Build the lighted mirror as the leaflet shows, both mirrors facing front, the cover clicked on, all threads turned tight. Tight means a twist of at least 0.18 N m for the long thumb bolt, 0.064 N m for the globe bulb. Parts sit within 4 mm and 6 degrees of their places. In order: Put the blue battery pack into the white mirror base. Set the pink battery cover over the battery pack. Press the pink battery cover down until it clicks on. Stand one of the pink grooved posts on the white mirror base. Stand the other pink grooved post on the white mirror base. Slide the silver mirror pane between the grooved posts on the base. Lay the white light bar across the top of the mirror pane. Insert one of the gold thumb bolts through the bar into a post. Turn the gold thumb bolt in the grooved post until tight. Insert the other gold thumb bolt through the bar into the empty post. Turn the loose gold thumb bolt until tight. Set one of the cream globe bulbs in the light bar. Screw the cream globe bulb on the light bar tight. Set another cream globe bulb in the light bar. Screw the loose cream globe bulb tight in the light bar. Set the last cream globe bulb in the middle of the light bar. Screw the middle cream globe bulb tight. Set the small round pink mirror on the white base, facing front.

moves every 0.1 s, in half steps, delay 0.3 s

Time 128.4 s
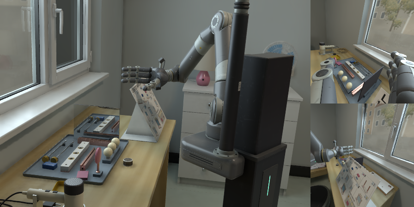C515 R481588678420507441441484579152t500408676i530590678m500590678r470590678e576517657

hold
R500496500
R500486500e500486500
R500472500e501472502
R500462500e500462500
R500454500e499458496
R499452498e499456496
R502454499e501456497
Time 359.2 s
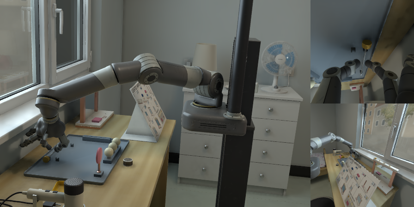C515 R399653619492587548402485510014t500480675i530623659m500518678r470624658e494563614

R498502500
R492508502500502500500
R486516501
R486524503
R492528502
R496524500
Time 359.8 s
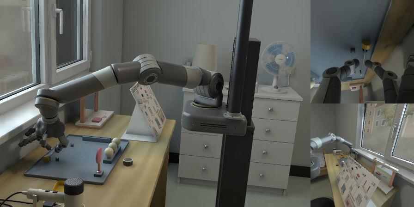C515 R398654619492587548402485510014t500480676i530625657m500518678r470624657e493566615

R498518500
hold
R500502500
hold
hold
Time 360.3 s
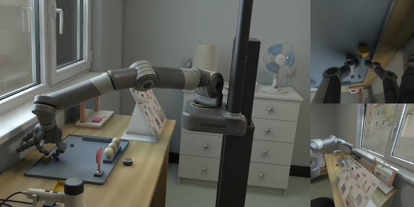C515 R396660619492587549402486510014t500480676i530625657m500517678r470624657e491571616

Rt500505500m500496500
R500500502
Rt500505500m500495500
R500502502t500505500m500495500
Rt500505500m500495500
Rt500500499m500495500
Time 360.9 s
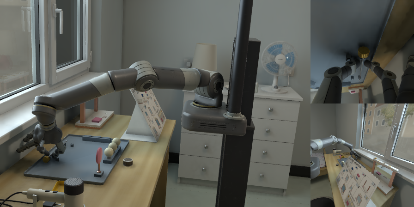C515 R396660619492587548402485510006t500484676i530625657m500514678r470624657e491571616

Rt500503499m500495498r500499501
Rt500508496i500497503m500487493r500496503
R500502500500498498500t500513494i500493506m500480489r500493506
Rt500514494i500492506m500480490r500492506
R500500500500500500500i500492506r500492506
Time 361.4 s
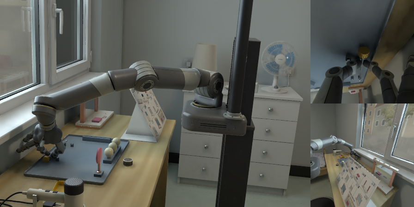C515 R396660620492587548402485510001t500486676i530624658m500510678r470623658e491571616

Ri500492506r500492506
R500498500i500492505r500492505
R502488500i500492505r500492505
R506478500i500492505r500492505
R520470499i500492505r500493504
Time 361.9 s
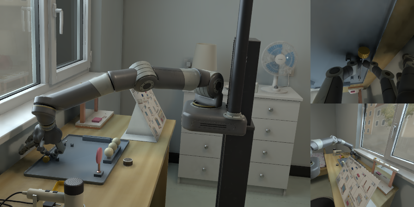C515 R396661619492587548401486510000t500487675i530612667m500510677r470611667e490571616

R538470500500500502500i500492505r500493504
R550472508498502508500i500493503r500493504
R553472521494502510500
R555472529493502512500i500497501r500494503
R554472535491504516500i500497501e567416489
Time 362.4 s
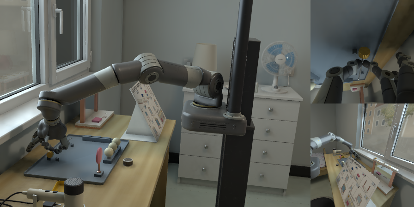C515 R403654620490587548402483510000t500487675i530599674m500510677r470600673e499557612

R548476536491504516500
R540480532493502512500
R527488521496502506500
R512494509
R502498502
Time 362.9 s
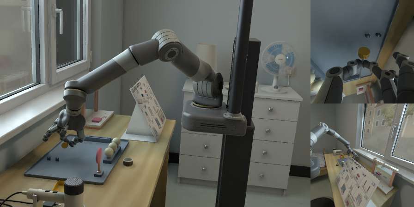C515 R416647629479589541405471514000t500487675i530595676m500510677r470595676e515535610

hold
hold
R500496500
R500490500e502490498
R500478500e502478498
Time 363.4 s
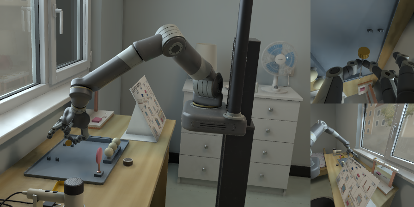C515 R418647630479589540406471515000t500487675i530595676m500510677r470595676e516533611

R500468500e500468498
R500460500e500460500
R500452500e502454502
R502448500e504452502
R500452500e504454500
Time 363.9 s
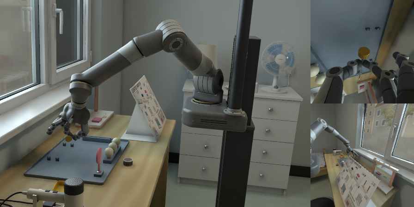C515 R418640630479589540405471515000t500487675i530595676m500510677r470595676e516527610

R500456500e502456500
R500458500e502458500
R500458500e502458500
R500456500e502458500
R500460500e502458500
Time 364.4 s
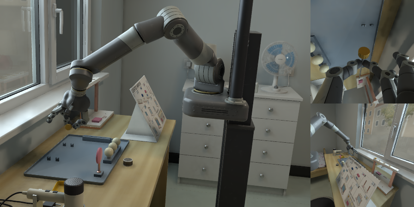C515 R418627630479589540405471515000t500487675i530595676m500510677r470595676e517514611

R500460500e500458500
R502460502e500458500
R500458502e502458500
R500458500e502460500
R500460500e502460500
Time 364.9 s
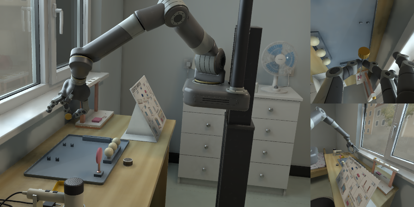C515 R418615630479589540405471515000t500487675i530595676m500510677r470595676e517503611

R500460500e502460500
R500460500e502460500
R500460500e502460500
R500462500e502460500
R500464500e500462498
